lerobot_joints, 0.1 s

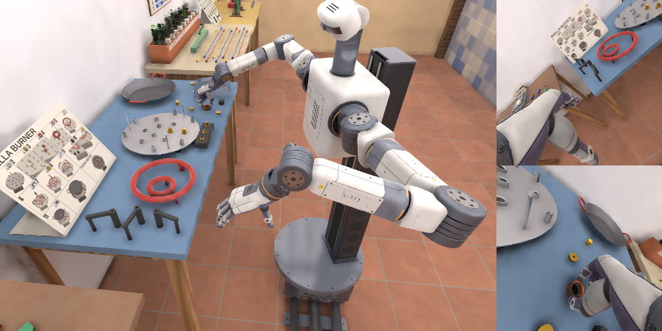R joints 47 89 -64 96 56 -46 54, 499 -580 20, 0 0 -100, 87 -49 0, 16, tips 15 24 124, 16 67 125, 6 44 68, -10 40 60, -21 40 55. L joints 76 100 -60 121 99 -66 3, 420 410 223, 0 0 -100, -94 34 0, 96, tips 15 12 123, 21 -106 124, 4 -106 125, -13 -107 122, -28 -104 102. Torso joints 622. Base. Camera 489 931 819, -11 -77 -63, -99 14 -1
{"right_j1.pos": 47.0, "right_j2.pos": 88.5, "right_j3.pos": -64.4, "right_j4.pos": 96.4, "right_j5.pos": 56.2, "right_j6.pos": -46.1, "right_j7.pos": 53.8, "right_grip.pos": 17, "right_thumb_x.pos": 15.4, "right_thumb_y.pos": 24.1, "right_thumb_z.pos": 124.2, "right_index_x.pos": 15.8, "right_index_y.pos": 67.2, "right_index_z.pos": 125.4, "right_middle_x.pos": 6.3, "right_middle_y.pos": 43.9, "right_middle_z.pos": 68.2, "right_ring_x.pos": -9.5, "right_ring_y.pos": 39.8, "right_ring_z.pos": 60.4, "right_little_x.pos": -21.1, "right_little_y.pos": 40.0, "right_little_z.pos": 54.8, "left_j1.pos": 76.4, "left_j2.pos": 99.7, "left_j3.pos": -59.9, "left_j4.pos": 120.9, "left_j5.pos": 98.7, "left_j6.pos": -66.0, "left_j7.pos": 3.3, "left_grip.pos": 100, "left_thumb_x.pos": 15.1, "left_thumb_y.pos": 12.0, "left_thumb_z.pos": 123.1, "left_index_x.pos": 21.1, "left_index_y.pos": -105.7, "left_index_z.pos": 124.2, "left_middle_x.pos": 4.0, "left_middle_y.pos": -106.2, "left_middle_z.pos": 125.3, "left_ring_x.pos": -12.5, "left_ring_y.pos": -106.9, "left_ring_z.pos": 121.5, "left_little_x.pos": -28.1, "left_little_y.pos": -104.4, "left_little_z.pos": 102.2, "t1.pos": 622.0, "forward.pos": 0.0, "left.pos": 0.0, "turn_left.pos": 0.0}

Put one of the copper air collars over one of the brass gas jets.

{"right_j1.pos": 47.5, "right_j2.pos": 89.0, "right_j3.pos": -63.7, "right_j4.pos": 97.0, "right_j5.pos": 57.0, "right_j6.pos": -47.2, "right_j7.pos": 53.1, "right_grip.pos": 2, "right_thumb_x.pos": 16.3, "right_thumb_y.pos": 38.5, "right_thumb_z.pos": 120.6, "right_index_x.pos": 17.5, "right_index_y.pos": 53.0, "right_index_z.pos": 121.5, "right_middle_x.pos": 6.3, "right_middle_y.pos": 43.9, "right_middle_z.pos": 65.6, "right_ring_x.pos": -9.5, "right_ring_y.pos": 40.4, "right_ring_z.pos": 57.8, "right_little_x.pos": -21.0, "right_little_y.pos": 40.5, "right_little_z.pos": 53.0, "left_j1.pos": 76.4, "left_j2.pos": 99.8, "left_j3.pos": -59.9, "left_j4.pos": 121.0, "left_j5.pos": 98.7, "left_j6.pos": -65.9, "left_j7.pos": 3.3, "left_grip.pos": 100, "left_thumb_x.pos": 15.1, "left_thumb_y.pos": 12.0, "left_thumb_z.pos": 123.1, "left_index_x.pos": 21.1, "left_index_y.pos": -105.7, "left_index_z.pos": 124.2, "left_middle_x.pos": 4.0, "left_middle_y.pos": -106.2, "left_middle_z.pos": 125.3, "left_ring_x.pos": -12.5, "left_ring_y.pos": -106.9, "left_ring_z.pos": 121.5, "left_little_x.pos": -28.1, "left_little_y.pos": -104.4, "left_little_z.pos": 102.2, "t1.pos": 622.1, "forward.pos": 0.0, "left.pos": 0.0, "turn_left.pos": 0.0}
